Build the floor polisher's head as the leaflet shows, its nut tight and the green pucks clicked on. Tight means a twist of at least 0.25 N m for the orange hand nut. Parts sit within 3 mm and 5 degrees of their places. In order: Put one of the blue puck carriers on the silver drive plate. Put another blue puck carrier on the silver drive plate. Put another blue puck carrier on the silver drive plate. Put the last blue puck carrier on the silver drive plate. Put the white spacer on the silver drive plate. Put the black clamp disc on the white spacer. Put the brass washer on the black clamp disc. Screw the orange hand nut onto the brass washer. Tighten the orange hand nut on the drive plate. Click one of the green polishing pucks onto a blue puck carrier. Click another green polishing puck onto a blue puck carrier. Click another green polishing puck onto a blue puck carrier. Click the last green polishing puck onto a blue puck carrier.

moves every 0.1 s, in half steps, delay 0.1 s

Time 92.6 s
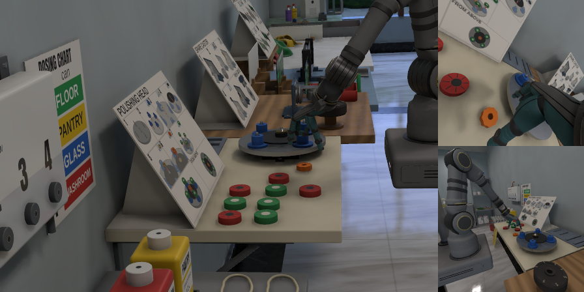C516 R546630693500600500427500569052t512494604i512581605m505536562e618531704

R494552497t501508500i500496500
R494554497i500498500
R495546499t500498499i500498500
R497532499500500500500i501494500m500500499
R498520501t500501500i500499500m499500500
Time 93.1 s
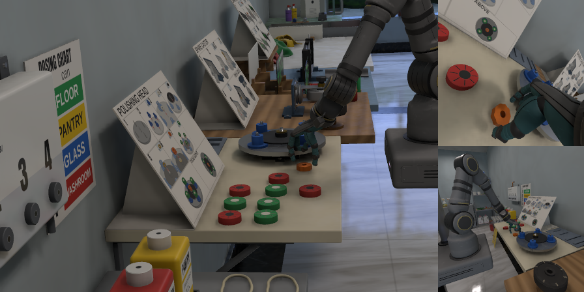C516 R545641692500600500427500568038t513504605i513572605m505536562e609534700

Ri500498500
Rt500507500i500495500m500500498
R501500502t500501499i500502500m500500501
hold
Rt500498500m500500501
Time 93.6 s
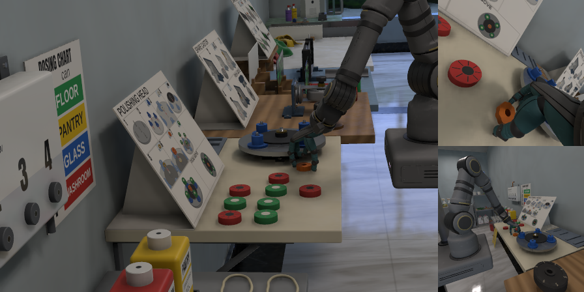C516 R545643692500600500427500568032t513508605i513569605m505536562e608534700

Rt500503500i500496500
Rt500509500i500490500
Rt500512500i500488500
Rt500503500i500498500
Rt501506499i501494499m500500499
